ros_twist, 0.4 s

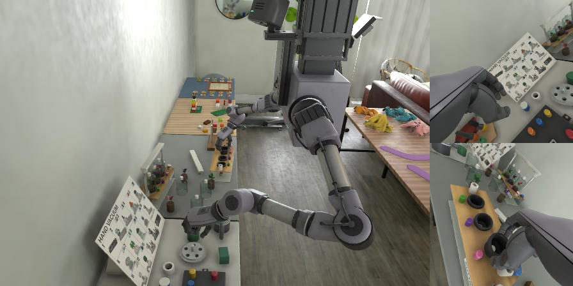R 323 -637 112, 1 -2 -100, 82 58 0, 49, tips 14 14 125, 23 79 126, 5 79 125, -12 43 56, -28 40 51. L 399 350 323, 16 -5 -99, -95 25 -17, 23, tips 15 -28 124, 22 -66 125, 5 -66 125, -11 -40 66, -27 -38 60. Base. Camera 310 1169 1092, 4 -89 -46, -100 -5 1

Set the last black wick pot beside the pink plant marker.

right_twist: {linear: {x: 0.001, y: -0.002, z: -0.051}, angular: {x: 0.00, y: 0.00, z: 0.00}}
right_gripper: {position: 0.034}
right_thumb: {thumb_x: 0.001, thumb_y: -0.006, thumb_z: -0.001}
right_index: {index_x: 0.000, index_y: 0.002, index_z: -0.002}
right_middle: {middle_x: 0.000, middle_y: 0.003, middle_z: 0.000}
right_ring: {ring_x: 0.000, ring_y: 0.000, ring_z: 0.003}
right_little: {little_x: 0.000, little_y: 0.000, little_z: 0.000}
left_twist: {linear: {x: 0.000, y: 0.000, z: 0.000}, angular: {x: 0.00, y: 0.00, z: 0.00}}
left_gripper: {position: 0.024}
left_thumb: {thumb_x: 0.000, thumb_y: 0.000, thumb_z: 0.000}
left_index: {index_x: 0.000, index_y: 0.000, index_z: 0.000}
left_middle: {middle_x: 0.000, middle_y: 0.000, middle_z: 0.000}
left_ring: {ring_x: 0.000, ring_y: 0.000, ring_z: 0.000}
left_little: {little_x: 0.000, little_y: 0.000, little_z: 0.000}
cmd_vel: {linear: {x: 0.000, y: 0.000}, angular: {z: 0.000}}
